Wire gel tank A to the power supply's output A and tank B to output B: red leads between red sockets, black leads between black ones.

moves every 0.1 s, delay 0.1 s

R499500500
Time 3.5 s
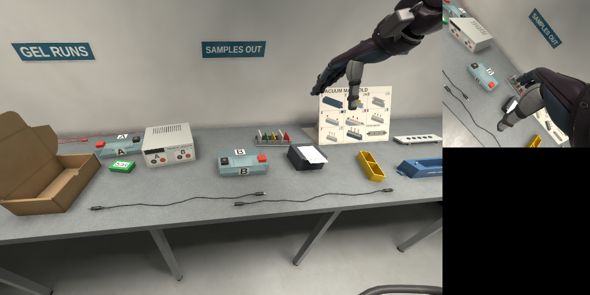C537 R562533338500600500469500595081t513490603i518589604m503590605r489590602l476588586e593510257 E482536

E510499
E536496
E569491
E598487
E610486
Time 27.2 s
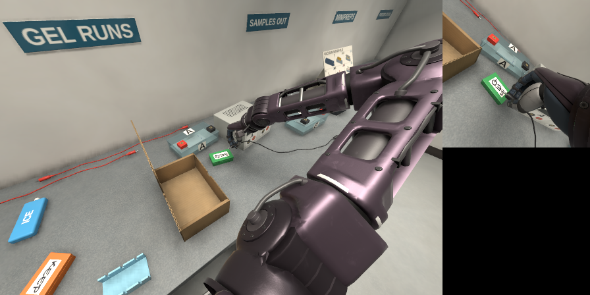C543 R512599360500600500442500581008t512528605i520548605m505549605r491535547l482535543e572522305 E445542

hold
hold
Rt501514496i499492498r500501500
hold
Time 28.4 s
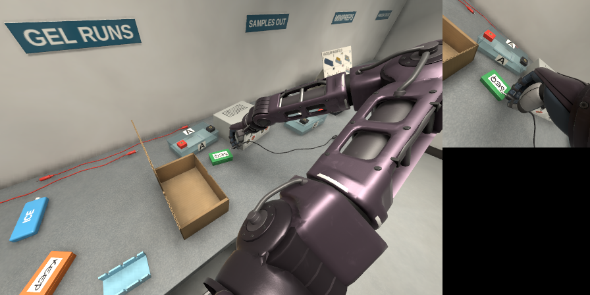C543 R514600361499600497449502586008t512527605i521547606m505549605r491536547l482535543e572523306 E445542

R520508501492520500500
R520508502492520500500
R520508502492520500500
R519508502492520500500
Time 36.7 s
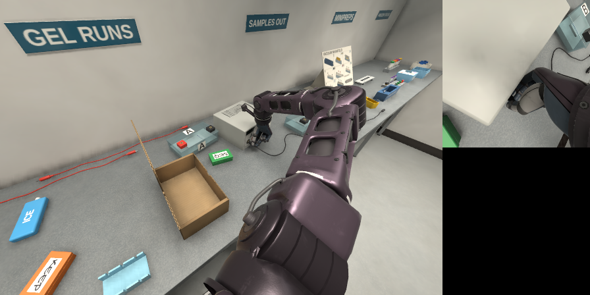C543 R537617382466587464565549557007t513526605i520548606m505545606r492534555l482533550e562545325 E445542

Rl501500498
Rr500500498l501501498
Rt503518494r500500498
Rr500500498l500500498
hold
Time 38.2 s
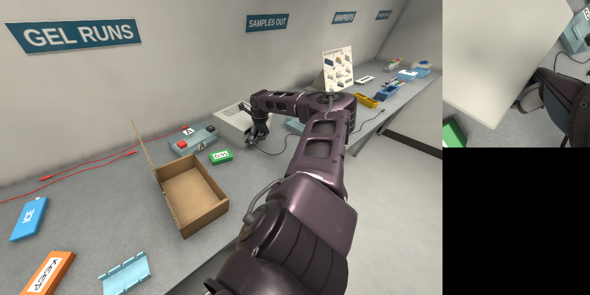C543 R535617385467587463565549558004t510528605i522546606m504543604r492536547l482535543e561548326 E445542

hold
Rt505520493i496487495m500494497
Rt506515494
Rt506516494i499488496m500494497
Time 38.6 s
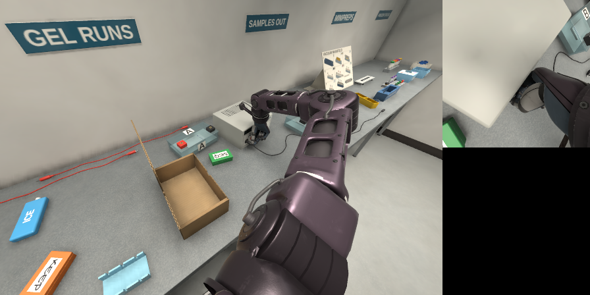C543 R535617385467587463565549558000t509534603i518544605m505542603r492536547l482535543e561548326 E445542

Rt506518492i499488495m500493496
Ri498487494
R498501498t505519492
R498501498t504515494i497490496m498494497
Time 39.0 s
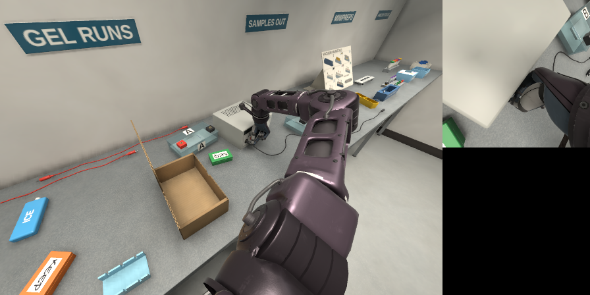C543 R535617385467587463565549558000t510534603i520543605m507542603r492536547l482535543e561548326 E445542

Rt501505498i500497499m499498499
R498501498500500500500t500499500i500501500m500501500
Rt499496500i500503500m501503500
Rt500494500i500505500m501505500
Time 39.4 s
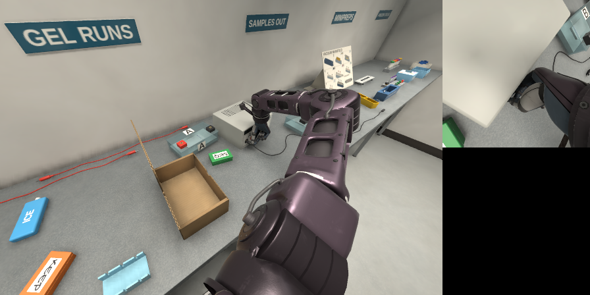C543 R535617384466587463565549558000t510533603i521545606m506543604r492536547l482535543e561547326 E445542

Rt501483501i499513499m501514501r500500503l500499501
Rt503482501i499518499m500514501r500499503l500498504
Rt502488501i499510499m499510501r500498506l500499503
Rt501499500i500503500m498504500r500500503
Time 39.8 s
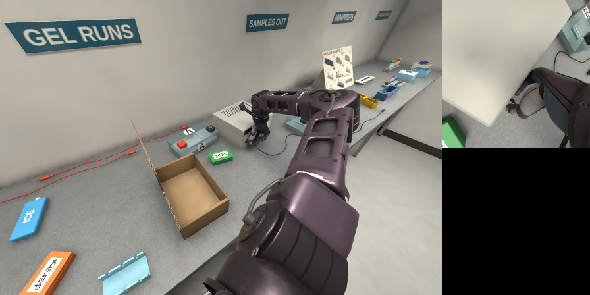C543 R535617384466587463565550558029t512517604i520560605m507557605r492535550l482533545e561547326 E445542

Ri500498500m499501500r500500503l500500501
Rt500503500m499501500l500500501
Rr500500502l500500501
Rl501500501
Rr500499502l501499503
R500498500l500500501
R504489502l500500502
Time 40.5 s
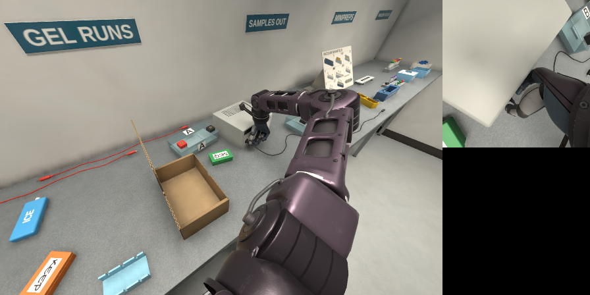C543 R535617384466587463565550558028t512519604i520560605m505560605r492534555l482533548e561547326 E445542

R509478504e499490499
R517465498e501471493
R522458490e502456486
R525453483e503449480
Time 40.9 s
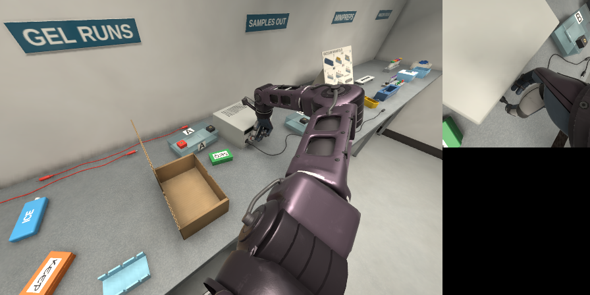C543 R538610385466587463565550558028t512519604i520560605m505560605r492533556l482533550e561542325 E445542

R525455481e504457478
R517470487
hold
R500497499
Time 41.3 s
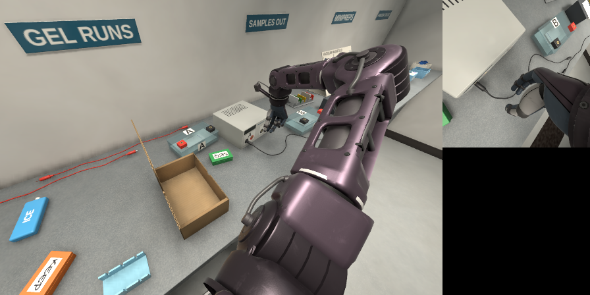C543 R547595380466587464565549558028t512519604i520559605m505560605r492533556l482533550e563526317 E445542

R499500500
hold
hold
R499485499e494490499
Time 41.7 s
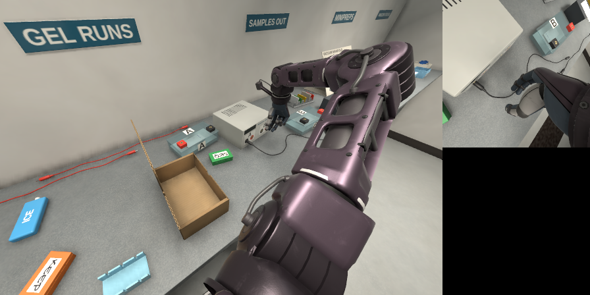C543 R548594379466587463565550558028t512519604i520559605m505560605r492533556l482533550e563526317 E445542

R499471499e488479497
R499459499e483472495
R498462498e483476496
R498474499e488485498
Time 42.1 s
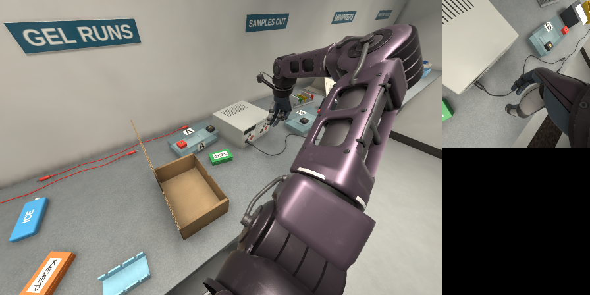C543 R548586379466587463565550558028t512519604i520559605m505560605r492533556l482533550e559519315 E445542

R499488500e494494500
hold
hold
hold
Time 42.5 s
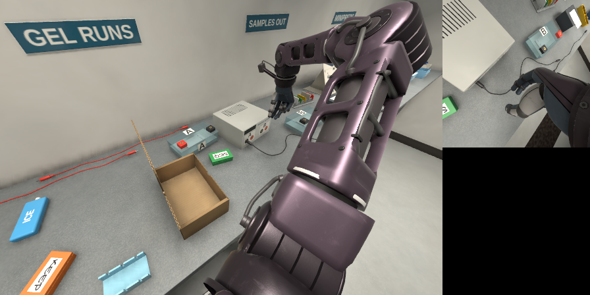C543 R548579379466587463565550558028t512519604i520559605m505560605r492533556l482533550e556515315 E445542

B499499503
B495495510
B490488522
B484481535
